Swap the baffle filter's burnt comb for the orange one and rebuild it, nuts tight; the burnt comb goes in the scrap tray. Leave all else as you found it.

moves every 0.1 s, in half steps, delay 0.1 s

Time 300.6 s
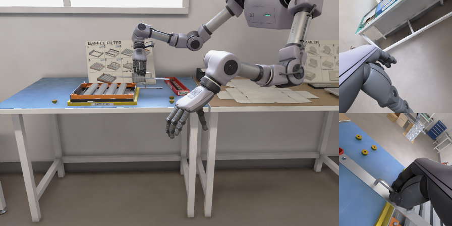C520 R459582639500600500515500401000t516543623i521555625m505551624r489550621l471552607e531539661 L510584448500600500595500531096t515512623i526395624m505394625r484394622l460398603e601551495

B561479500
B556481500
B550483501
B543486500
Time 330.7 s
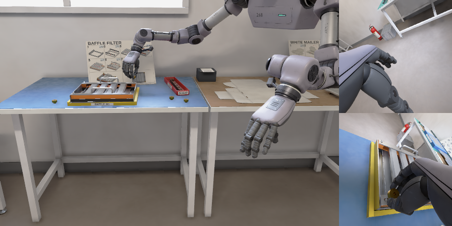C520 R448586645500600500454500411018t515532624i522565625m505564625r488559622l469559609e537531675 L563584422500600500584500554096t515512623i526395624m505394625r484394622l460398603e638551491

R500508503
R502516504
R503518502
R503516502
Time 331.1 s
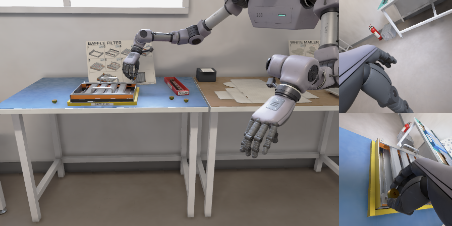C520 R448588645500600500454500411018t515532624i522565625m505564625r488559622l469559609e537531675 L563584422500600500584500554096t515512623i526395624m505394625r484394622l460398603e638551491

R502514501
R500512500500504500500
R500508500502522501500
R500504500502544501500
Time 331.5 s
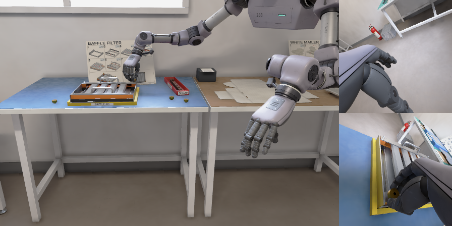C520 R448591645500600500452500412018t515532624i522565625m505564625r488559622l469559609e537532674 L563584422500600500584500554096t515512623i526395624m505394625r484394622l460398603e638551491

R501502498500568500500
R501500498500584500500
R501500496500592500500
R501500496500594500500t503515495
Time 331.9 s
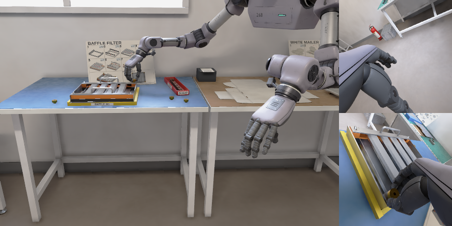C520 R449591645501600500415501448018t515532624i522565625m505564625r488559622l469559609e546536679 L563584422500600500584500554096t515512623i526395624m505394625r484394622l460398603e639551491

R499500494500594503500
R499500494500590503500
R499500494502556501500
R500500497500520500500
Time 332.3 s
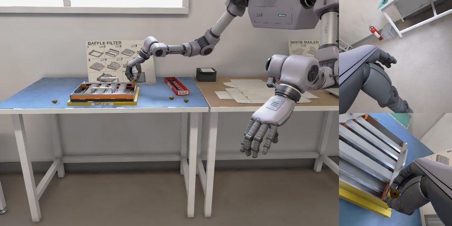C520 R449591644500600499400500508018t515532624i522564625m505564625r488559622l469559609e551546670 L563584422500600500584500554096t515512623i526395624m505394625r484394622l460398603e638551491

R498500499500504500500
hold
Rt503512497i499493498m500495498
R500500497t501504499i500498499m500498499
Rt499500500i500501500m500501500
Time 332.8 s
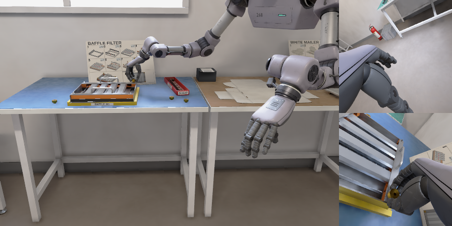C520 R448591645499600500401499512019t515531624i522564625m505564625r488559622l469559609e551548667 L563584422500600500584500554096t515512623i526395624m505394625r484394622l460398603e638551491

Rt500499500r500501500l500501500
Ri500501500m500501500r500502500l500502500
Rt501500500i500501500m500501500r500502500
Rt501498500i500503500m500503500r500504500l499504500
Rt501492499i501507500m500507499r499508500l498508500
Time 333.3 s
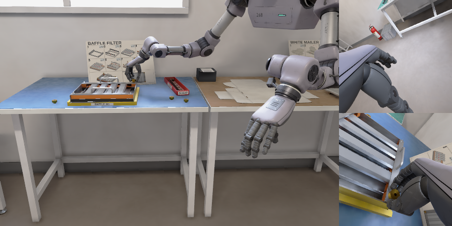C520 R448591644499600500401500512022t515529624i522566625m505566626r488561622l469561609e551548667 L563584422500600500584500554096t515512623i526395624m505394625r484394622l460398603e638551491

Rt500489499i501509500m500509499r499512500l497513500
Rt500492500i501506500m500506500r499511500
Ri500502500
hold
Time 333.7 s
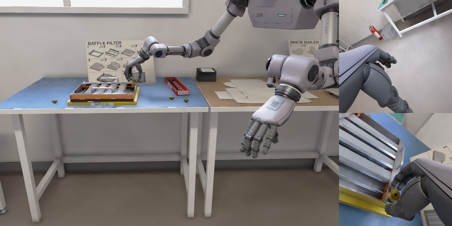C520 R448591644500600500401500512041t515519624i523575625m505575625r487573622l466574609e551548667 L563584422500600500584500554096t515512623i526395624m505394625r484394622l460398603e638551491

R498500496m500499500
R489500472
R485500446
R509498442
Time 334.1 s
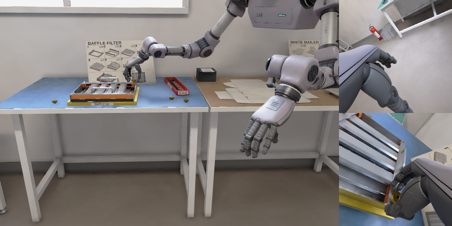C520 R447591641500600500401500512041t515519624i523574625m505574625r487575622l466575609e550549664 L563584422500600500584500554096t515512623i526395624m505394625r484394622l460398603e638551491

R538498463
R542502514
R524502558
R512502587
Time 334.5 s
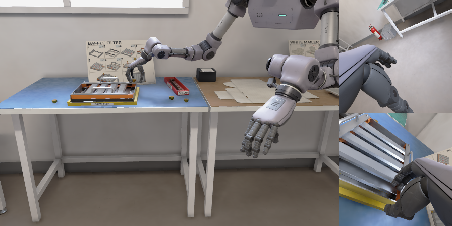C520 R452591636499600499401499512041t515519624i523574625m505574625r486581623l466575609e553552661 L563584421500600500584500554096t515512623i526395624m505394625r484394622l460398603e639551491

R510504587r501491499
R488506553m500493499
R460504510i499493500r500499500
R455498446r500501500
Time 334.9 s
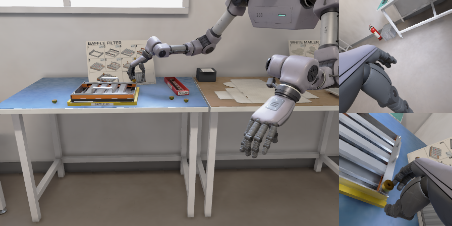C520 R451592650500600500401500512041t515519624i523575625m505574625r487574622l466575609e554545675 L563584423500600500584500554096t515512623i526395624m505394625r484394622l460398603e638551491

R476498409i500499500
R515500416
R543502452i500501500
R539502514
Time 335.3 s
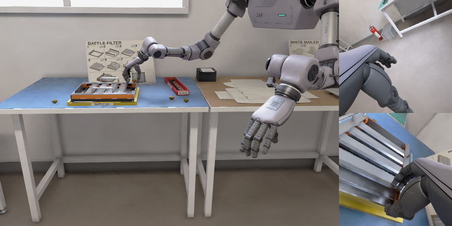C520 R449591634500600500401500512040t515519624i523573625m505574625r487575622l466575609e550551659 L562584421500600500584500554096t515512623i526395624m505394625r484394622l460398603e638551491

R521500558
R511500586m500501500
R510502587r501491499
R488506553m500493499
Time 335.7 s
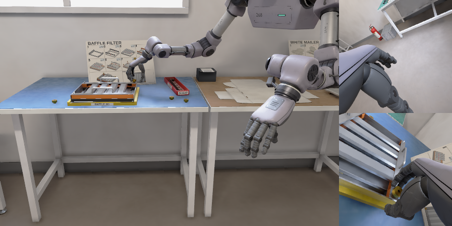C520 R453591645499600500401499511045t515519624i523578626m505579626r487576622l466575609e555548670 L562584422500600500584500554096t515512623i526395624m505394625r484394622l460398603e639551491

R461504508i499493499r500499500
R455498446m500499500r500501500
R474498408i500499500
R515500416
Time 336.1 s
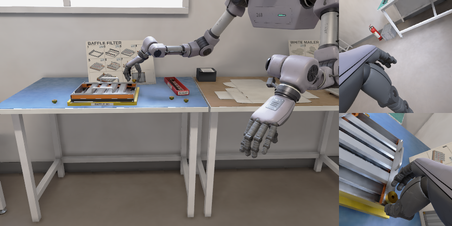C520 R446591643500600499401500512040t515519624i523574625m505574625r487574622l466575609e550547667 L562584422500600500584500554096t515512623i526395624m505394625r484394622l460398603e639551491

R544502455
R541502516
R521502558
R511502586
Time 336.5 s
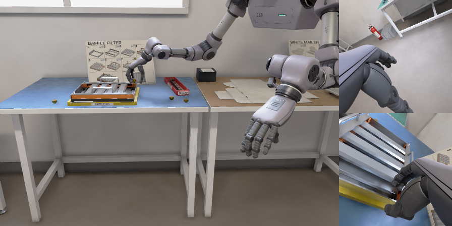C520 R452591636499600499401499511040t515519624i523574625m505574625r486581622l466575609e554552661 L563584421500600500584500554096t515512623i526395624m505394625r484394622l460398603e639551491

R510502587r501491499
R486504555
R460504510r500499500
R456498445r500501500
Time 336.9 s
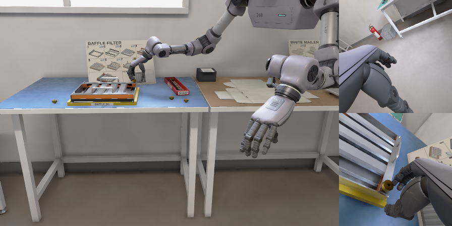C520 R451592650500600500401500512041t515519624i523575626m505574626r487574622l466575609e554545675 L563584423500600500584500554096t515512623i526395624m505394625r484394622l460398603e638551491

R477498408
R514500418
R542502454
R539502514
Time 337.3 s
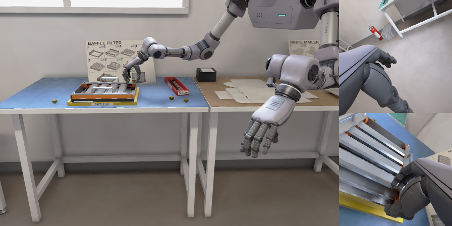C520 R449591634500600500401500512040t515519624i523574626m505574625r487575622l466575609e550551659 L562584421500600500584500554096t515512623i526395624m505394625r484394622l460398603e638551491

R523502560
R512500587
R510502587r501491499
R486506555
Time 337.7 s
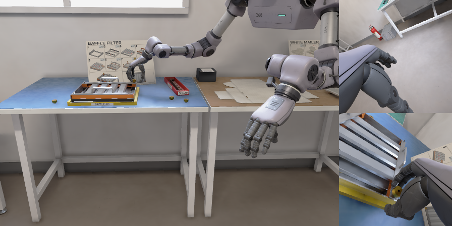C520 R453591645499600500401499511045t515519624i523578626m505580626r487576622l466575609e555548670 L562584422500600500584500554096t515512623i526395624m505394625r484394622l460398603e639551491

R460504510m500497499r500499500
R456498445r500501500
R477498408
R515502416m500501500
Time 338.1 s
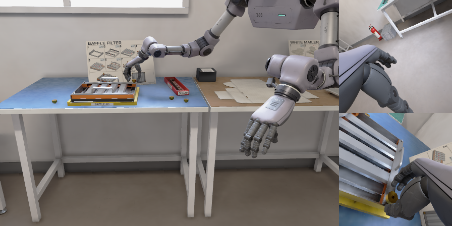C520 R446591643500600499401500512040t515519624i523574626m505574625r487574621l466575609e550547667 L562584422500600500584500554096t515512623i526395624m505394625r484394622l460398603e639551491

R542502457
R538502516
R521500558
R511500586
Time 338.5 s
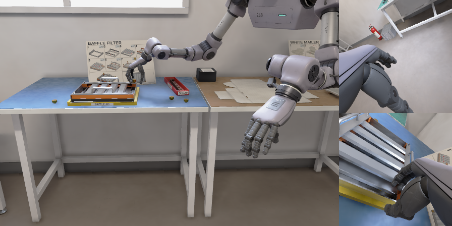C520 R452591636499600499401499512041t515519624i523574626m505575625r486581622l466575609e554552661 L563584421500600500584500554096t515512623i526395624m505394625r484394622l460398603e639551491

R510502587r501491499
R486504555m500493499
R460504510r500499500
R458500446r500501500
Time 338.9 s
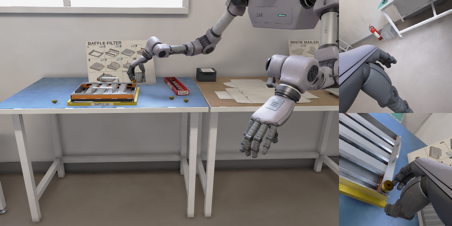C520 R451592650500600500401500512041t515519624i523575626m505575625r487573621l466575609e554545675 L563584423500600500584500554096t515512623i526395624m505394625r484394622l460398603e638551491

R477498408
R515500416
R541502456
R539502514
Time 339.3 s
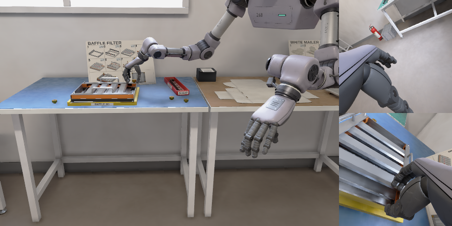C520 R449592634500600500401500512040t515519624i523574626m505574625r487575621l466575609e550551659 L562584421500600500584500554096t515512623i526395624m505394625r484394622l460398603e638551491

R521500558
R511502586
R508504589r501491499
R488504553
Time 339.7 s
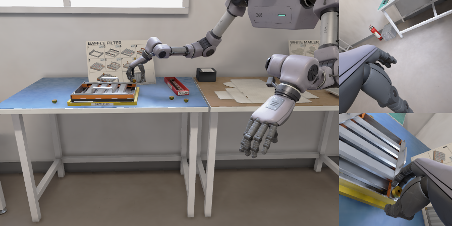C520 R453591645499600500401499511045t515519624i523577626m505579626r487576621l466575609e555548670 L562584422500600500584500554096t515512623i526395624m505394625r484394622l460398603e639551491

R461504508r500499500
R455500446r500501500
R476498409
R515500416
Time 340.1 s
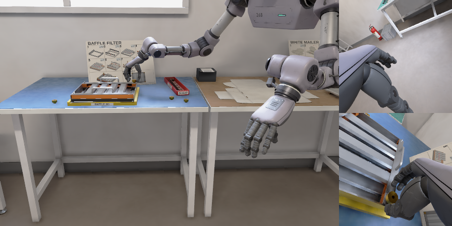C520 R446592643500600499401500512040t515519624i523574626m505574625r487574621l466575609e550547667 L562584422500600500584500554096t515512623i526395624m505394625r484394622l460398603e639551491

R542500454
R540502513
R521500558
R512502587
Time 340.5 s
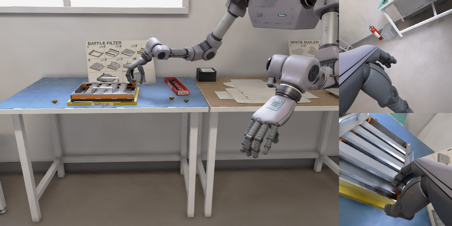C520 R452592636499600499401499512040t515519624i523574626m505574625r486581622l466575609e554552661 L563584421500600500584500554096t515512623i526395624m505394625r484394622l460398603e639551491

R510504587r501491499
R486506555
R461504508r500499500
R455498446r500501500
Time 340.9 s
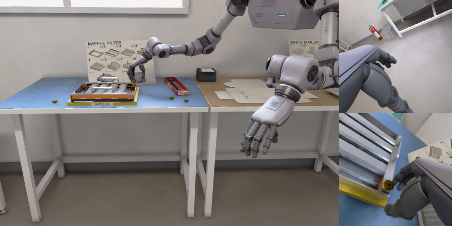C520 R451592650500600500401500512041t515519624i523575626m505574625r487573621l466575609e554545674 L563584423500600500584500554096t515512623i526395624m505394625r484394622l460398603e638551491

R472498411
R490500430
hold
R500500500
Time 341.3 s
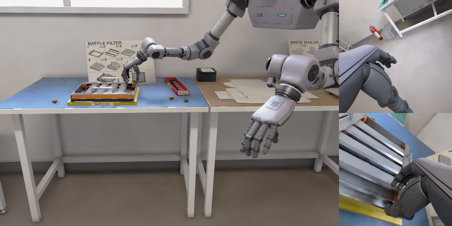C520 R446592636500600499401500512040t515519624i523574626m505574625r487575621l466575609e549550658 L563584421500600500584500554096t515512623i526395624m505394625r484394622l460398603e638551491

hold
R505500496
R526500489
R545500486
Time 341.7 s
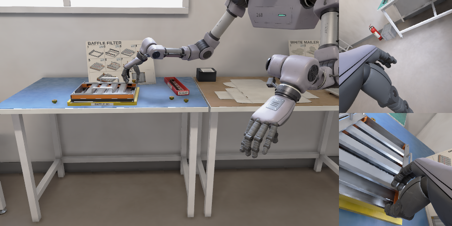C520 R447592636500600500401500512040t515519624i523574626m505574625r487575621l466575609e549550658 L562584422500600500584500554096t515512623i526395624m505394625r484394622l460398603e638551491

R541502518
R522502557
R514502588
R511504588r501490499
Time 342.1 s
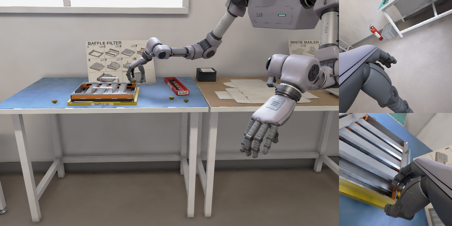C520 R452591640499600499401499511043t515519624i523574626m505579626r486580622l466575609e555550666 L562584421500600500584500554096t515512623i526395624m505394625r484394622l460398603e639551491

R488504553m500492499r500497500
R461504508
R455498446r500501500
R476498409r500501500
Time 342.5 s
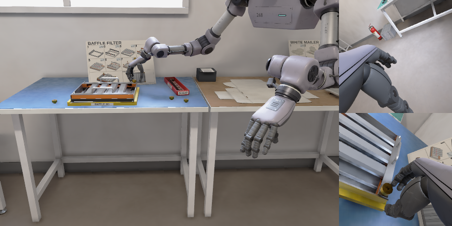C520 R449592649500600500401500512040t515519624i523574626m505574625r487574621l466575609e553546673 L563584422500600500584500554096t515512623i526395624m505394625r484394622l460398603e639551491

R514500418m500501500
R542502454
R540502513
R524500558
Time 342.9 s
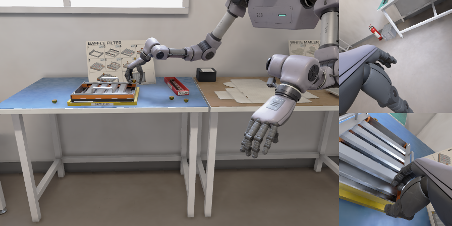C520 R452592635499600500401499512041t515519624i523574626m505575625r486578622l466575609e552552660 L563584422500600500584500554096t515512623i526395624m505394625r484394622l460398603e638551491

R514502585r501493500
R511504586m500499500r501490499
R487506558m500491498
R462504517r500500499
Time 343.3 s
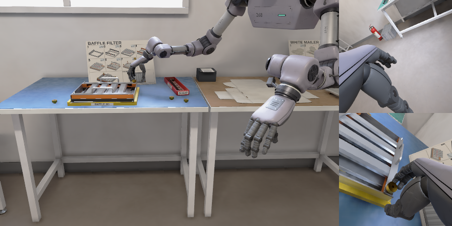C520 R453592649499600500401499511044t515519624i523580626m505576626r487574622l466575609e555546675 L562584422500600500584500554096t515512623i526395624m505394625r484394622l460398603e639551491

R464498478m500499500r500501500
R485498464
R502500477m500501500
hold
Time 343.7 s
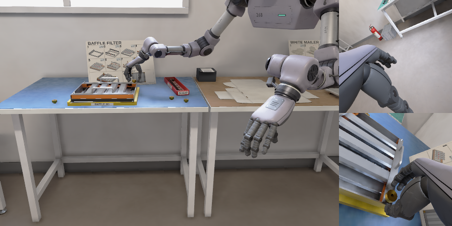C520 R448592645500600499401500512040t515519624i523574626m505574625r487574621l466575609e551547669 L562584422500600500584500554096t515512623i526395624m505394625r484394622l460398603e638551491

hold
hold
Rt500502500i500498500m500499500r500499500l501497500
Rt500505500i499495500m500496500r500496500l501494500
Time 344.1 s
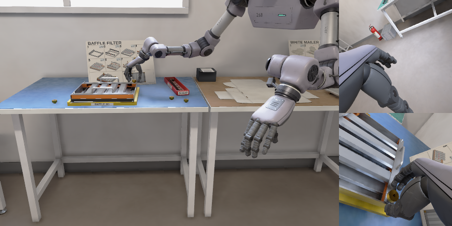C520 R448592645500600500401500512041t515519624i523574626m505575625r487574621l466575609e551548668 L562584422500600500584500554096t515512623i526395624m505394625r484394622l460398603e638551491

Ri499495500r500496500
Rt500504500i499494500m500496500r500496500l501495500
Rt500504500i499494500m500496500r500496500l501495500
Rt500504500i499494500m500496500r500496500
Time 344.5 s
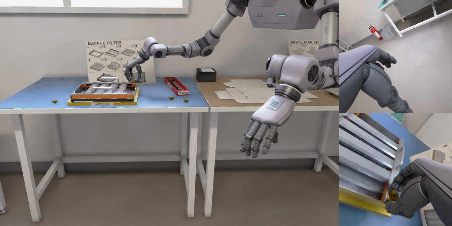C520 R448592645500600500401500512030t515524624i522567626m505570625r487570621l468568609e551547668 L563584422500600500584500554096t515512623i526395624m505394625r484394622l460398603e638551491

Rt500504500i499494500m500496500r500496500l501496500
Rt500504500i499494500m500496500r500496500l501496500
Rt500499500i500499499m500496500r500496500l501496500
Rt500499500m500496500r500496500l501496500
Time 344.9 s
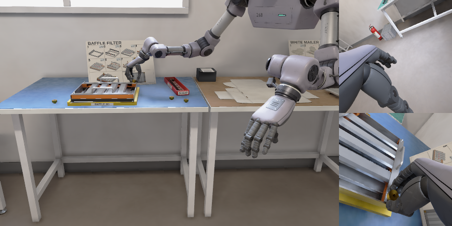C520 R448592645500600500401500512022t515527625i522562626m505565625r488564621l469563609e551547668 L563584422500600500584500554096t515512623i526395624m505394625r484394622l460398603e638551491

Ri500500499m500496500r500496500l501496500
Rm500496500r500496500l501496500
Rt500508498i500497499m500499499r500496500l500499500
Rt502524493i499489497m500495498
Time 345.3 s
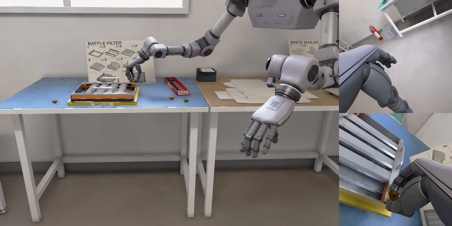C520 R448592645500600500401500512022t515526625i522563625m505562625r488560621l470558609e551547668 L562584422500600500584500554096t515512623i526395624m505394625r484394622l460398603e638551491

Rt504535486i499483494m500492496
Rt504531488
R497500500500502500500t504528489m500490496r500499500l500499500
R497500500500510500500t505531487i499482493m500489495
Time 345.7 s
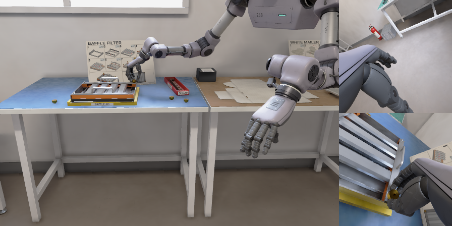C520 R449592645500600500401500512017t514530624i522562625m505562625r488558621l470559609e551548668 L563584422500600500584500554096t515512623i526395624m505394625r484394622l460398603e639551491

R497500500500520500500t506535484i498480492m500488495
R497500500501530498500t507539482i498478491m500487495
R499500502501538498500
R498500503500540500500m500486494
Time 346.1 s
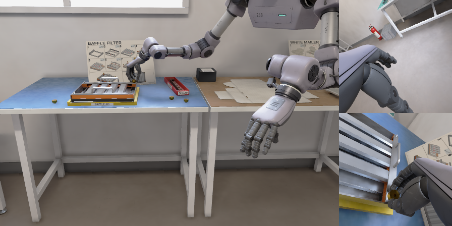C520 R448592645500600500404500528017t512530624i522561625m505562625r488557621l470558609e551549664 L563584422500600500584500554096t515512623i526395624m505394625r484394622l460398603e638551491

R498500503502542501500t509538481i498479491
R498500503503542500500
R499500502501540498500
R498500503500530500500t511539481
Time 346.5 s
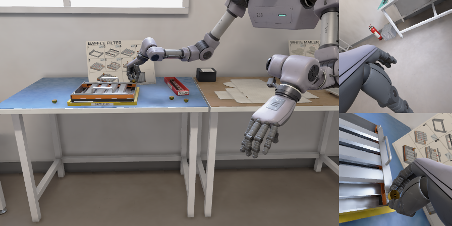C520 R448592645500600500416500554016t511530624i522561625m505563625r488557621l470558609e549551655 L563584422500600500584500554096t515512623i526395624m505394625r484394622l460398603e638551491

R499500504500520500500
R500500503500516500500
R500500503501514498500t513539481
R500500503501514498500
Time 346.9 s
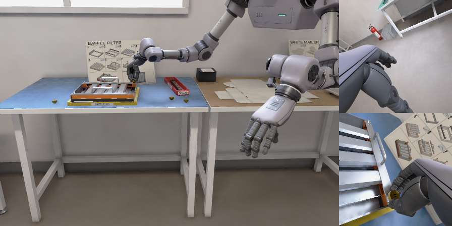C520 R448592645500600499425500566016t511530624i522561625m505563625r488557621l470558609e547551651 L563584422500600500584500554096t515512623i526395624m505394625r484394622l460398603e638551491

R499500502500514500500
R499500502500514500500
R502500504500514500500t505537481m500485493
R502500504500514500500
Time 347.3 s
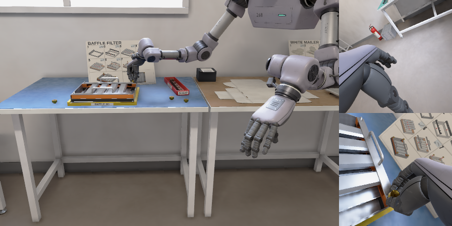C520 R448592645500600500431500573015t518531624i522560625m505563626r488557621l470558609e545551648 L563584422500600500584500554096t515512623i526395624m505394625r484394622l460398603e638551491

R502500504501516498500
R502500504501516498500
R502500504500514500500
R502500504500514500500
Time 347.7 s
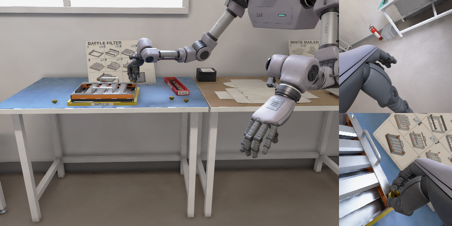C520 R448592645500600500439500579015t516532624i522560625m505564626r488557621l470558609e543550645 L562584422500600500584500554096t515512623i526395624m505394625r484394622l460398603e638551491

R504500505501514498500t504535483m500483492
R508502506501514498500t497528485i499483493m500484494r500499500l500499500
R510504503501514498500t496518490r500497500l501497500
R510504503501514498500i499483493
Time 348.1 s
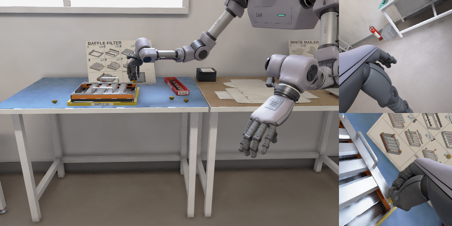C520 R446591645499600500447500585000t524551617i521555624m505562626r488556621l470557609e542549642 L562584422500600500584500554096t515512623i526395624m505394625r484394622l460398603e638551491

R512506504501516498500t496519489i498481492m500484494r500496500l501497500
R512506504500526497500
R512506504500536497500t497520488i498480491l500498500
R513506502500540497500t497521488m500483493r500498500
